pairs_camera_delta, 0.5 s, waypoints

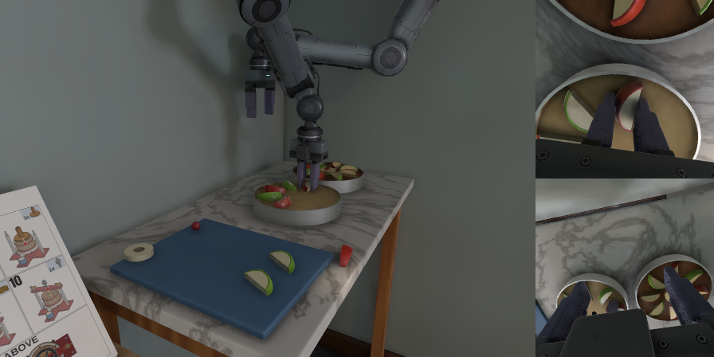R -21 -202 1088, 0 96 29, 50 -25 83, 94. L 112 14 992, 0 96 29, 86 15 -49, 25. Base. Camera 351, 0 -96 -29

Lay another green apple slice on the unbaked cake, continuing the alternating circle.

R: position x=+0 y=+0 z=+0 | L: position x=+0 y=-4 z=-1 rotation rx=-0.1 ry=+0.0 rz=+0.0 grip=+15
